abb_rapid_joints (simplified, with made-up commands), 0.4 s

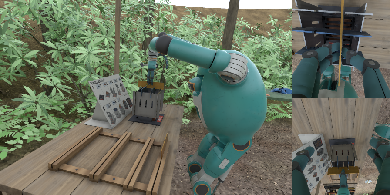R joints 98 108 -61 109 122 -94 -140, 383 -376 341, 4 20 -98, -99 17 0, 110, tips 0 -64 146, 12 64 147, -12 63 147. L joints 123 16 -80 74 -75 92 -16, 427 -123 245, 0 8 -100, -15 -98 -8, 0, tips 0 6 145, 12 -8 146, -12 -7 147. Torso joints 449. Base. Camera 374 1049 448, 6 -96 -25, -99 -8 6
T_ROB_R: MoveAbsJ [97.5,107.9,-61.3,109.4,121.7,-94.0,-140.3], v10, fine, tool0;
T_ROB_R: g_MoveTo 110.1;
T_ROB_R: Set_thumb [0.0,-64.1,145.6];
T_ROB_R: Set_index [11.5,63.5,147.0];
T_ROB_R: Set_middle [-11.5,62.9,146.9];
T_ROB_L: MoveAbsJ [122.6,16.4,-80.0,73.6,-74.8,92.1,-16.2], v10, fine, tool0;
T_ROB_L: g_MoveTo 0.0;
T_ROB_L: Set_thumb [0.0,6.4,144.8];
T_ROB_L: Set_index [11.5,-7.6,145.7];
T_ROB_L: Set_middle [-11.5,-7.3,146.5];
Set_torso [448.6];
Set_base [0.0,0.0,0.0];

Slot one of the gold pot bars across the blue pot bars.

T_ROB_R: g_MoveTo 110.5;
T_ROB_R: Set_thumb [0.0,-64.4,146.0];
T_ROB_R: Set_index [11.5,63.6,147.0];
T_ROB_R: Set_middle [-11.5,63.2,146.8];
T_ROB_L: MoveAbsJ [121.9,16.3,-80.4,74.2,-75.4,91.4,-15.8], v30, fine, tool0;
T_ROB_L: Set_thumb [0.0,-15.7,131.8];
T_ROB_L: Set_index [11.5,11.3,135.8];
T_ROB_L: Set_middle [-11.5,13.6,135.6];
